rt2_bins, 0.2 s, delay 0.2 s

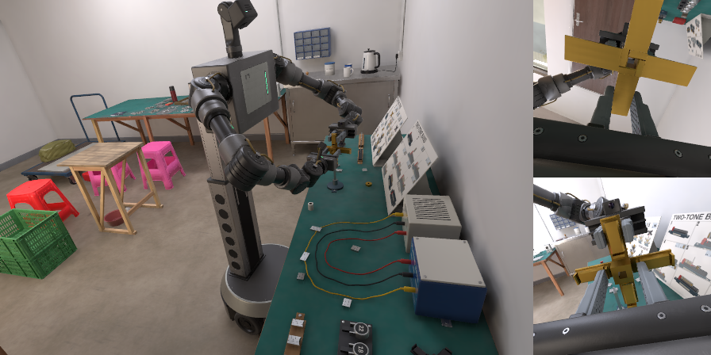R 442 -1 264, 8 100 -1, 100 -8 -1, 42. L 445 24 311, -8 -100 0, 100 -8 0, 24. Base. Camera 809 -1102 780, -47 75 -46, 87 47 -13

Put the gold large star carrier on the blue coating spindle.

0 128 128 128 128 128 127 251 128 128 128 128 128 128 255 128 128 128
